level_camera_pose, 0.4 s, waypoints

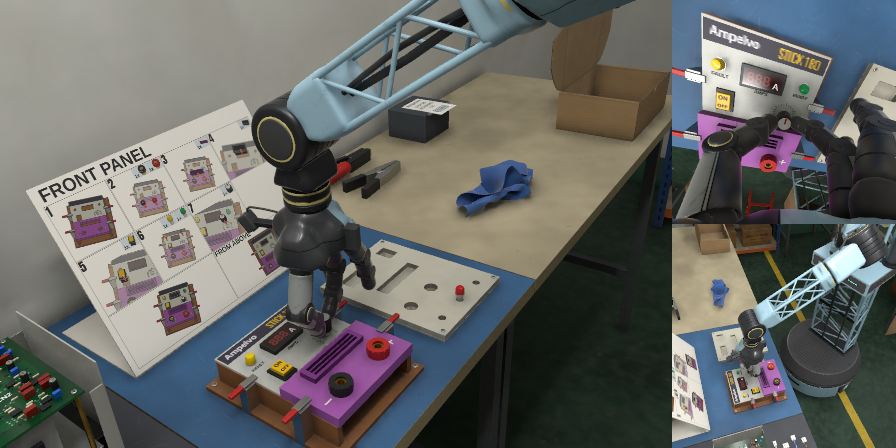R -58 537 718, 2 100 4, 41 -4 91, 15, tips 0 -20 176, 30 95 176, 0 19 178, -30 95 176. Camera 621, -4 48 87, 100 7 0
R485634430502600504541496591015t500500500i500500500m500500500r500500500

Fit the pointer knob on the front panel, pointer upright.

R485635430501600505541495591001t500512496m500482492
